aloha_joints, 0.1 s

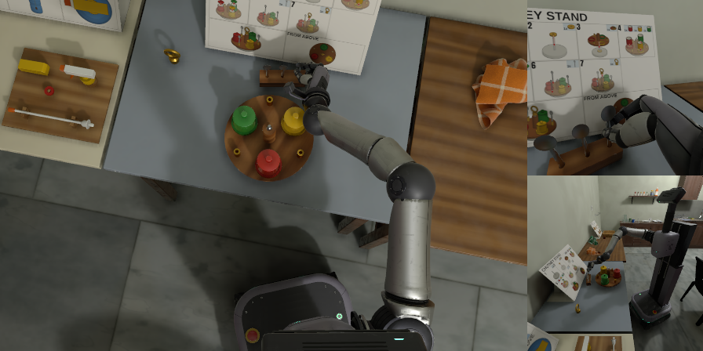R joints 106 20 36 74 41 38 -6, 717 -127 84, 62 41 -67, 55 -83 0, 0, tips 13 31 104, 14 46 106, 6 37 56, -8 35 49. Torso joints 696. Base. Camera 210 71 1411, 19 -4 -98, -21 -98 0
[1.855, 0.340, 0.628, 1.289, 0.716, 0.656, -0.113, 0.00, 0.013, 0.031, 0.104, 0.014, 0.046, 0.106, 0.006, 0.037, 0.056, -0.008, 0.035, 0.049, 0.696, 0.000, 0.000, 0.000]

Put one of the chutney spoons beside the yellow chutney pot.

[1.962, 0.369, 0.626, 1.394, 0.744, 0.634, -0.167, 0.00, 0.014, 0.038, 0.102, 0.015, 0.039, 0.103, 0.005, 0.037, 0.055, -0.008, 0.035, 0.049, 0.696, 0.000, 0.000, 0.000]
